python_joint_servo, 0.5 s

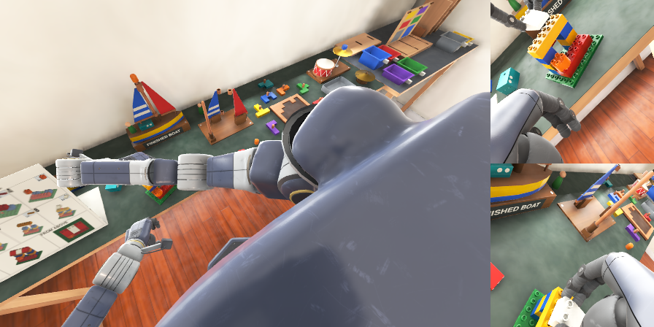R joints -25 58 -31 34 -8 -108 119, 560 -21 128, 1 -2 -100, 15 -99 2, 25, tips 16 26 124, 24 67 125, 6 66 126, -10 42 56, -22 41 51. L joints 67 48 -129 107 7 -49 53, 379 99 44, 0 0 -100, -91 42 0, 42, tips 15 -18 124, 24 -75 125, 6 -76 125, -10 -41 66, -21 -39 60. Torso joints 631. Base. Camera 79 -47 725, 34 -37 -87, -73 -68 0
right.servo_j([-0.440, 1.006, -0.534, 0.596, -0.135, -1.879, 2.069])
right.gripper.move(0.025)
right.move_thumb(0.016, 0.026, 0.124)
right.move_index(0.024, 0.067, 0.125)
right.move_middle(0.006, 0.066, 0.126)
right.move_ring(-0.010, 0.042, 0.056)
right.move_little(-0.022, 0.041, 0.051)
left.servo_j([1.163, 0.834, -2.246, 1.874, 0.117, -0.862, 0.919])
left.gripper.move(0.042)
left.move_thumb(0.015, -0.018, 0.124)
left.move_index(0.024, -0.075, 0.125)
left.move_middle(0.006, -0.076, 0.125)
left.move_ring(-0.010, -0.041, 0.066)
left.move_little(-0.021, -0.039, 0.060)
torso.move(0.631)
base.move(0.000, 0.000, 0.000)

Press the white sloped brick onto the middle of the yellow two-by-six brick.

right.servo_j([-0.452, 0.996, -0.528, 0.546, -0.133, -1.823, 2.088])
right.gripper.move(0.011)
right.move_thumb(0.019, 0.060, 0.110)
right.move_index(0.022, 0.049, 0.119)
right.move_middle(0.005, 0.047, 0.117)
right.move_ring(-0.011, 0.042, 0.057)
right.move_little(-0.021, 0.041, 0.051)
left.move_index(0.023, -0.075, 0.125)
left.move_little(-0.022, -0.039, 0.059)
